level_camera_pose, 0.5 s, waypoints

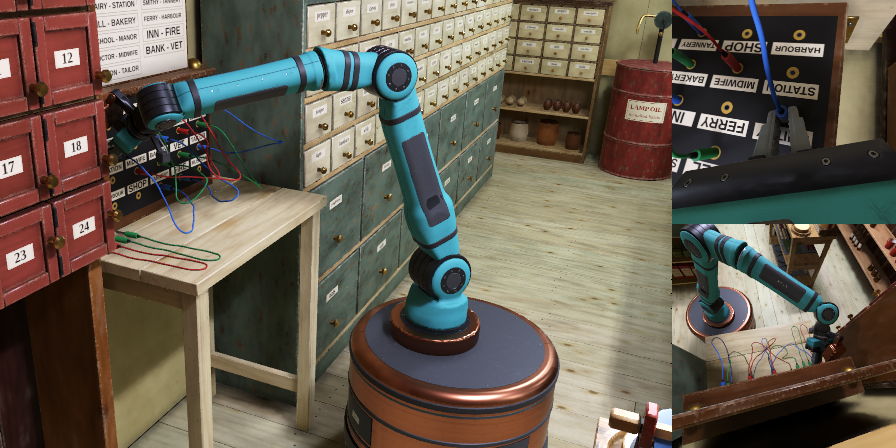R -498 470 1618, -60 62 51, -38 34 -86, 13. Camera 678, 1 36 93, 100 -4 0
R375617655440562551462534414013

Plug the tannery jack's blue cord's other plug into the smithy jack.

R375618655439560551462534414027
